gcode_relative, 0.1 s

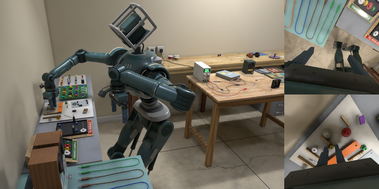R 495 -361 35, 0 0 -100, -71 -70 0, 22. L 283 289 232, 0 0 -100, 0 -100 0, 110. Base. Camera 647 1144 755, -45 -79 -41, -87 49 0

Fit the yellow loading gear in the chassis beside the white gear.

T1 G91 G1 X-0.1 Y-0.1 Z-2.8
